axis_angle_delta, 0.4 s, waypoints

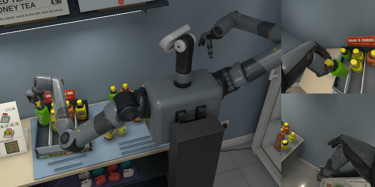R 441 -298 497, 0 0 -100, 100 -1 0, 96, tips 17 -13 122, 29 106 123, 6 107 125, -18 107 121. L 531 598 300, 0 -1 -100, -76 -65 1, 19, tips 17 -29 123, 25 -64 124, 6 -64 124, -14 -43 56. Camera -858 415 1476, 73 -20 -66, -28 -96 -3

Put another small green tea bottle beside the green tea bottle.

right position: 0.0 -0.1 0.0; rotation: 0.78 0.62 0.08 0.1; thumb: 0.0 0.0 0.0
left position: 4.8 2.0 -1.4; rotation: 0.03 0.00 1.00 29.0; gripper: 0.4; thumb: 0.2 -2.3 -0.8; index: -0.1 1.2 -0.4; middle: 0.0 1.2 -0.5; ring: 0.0 0.0 0.0
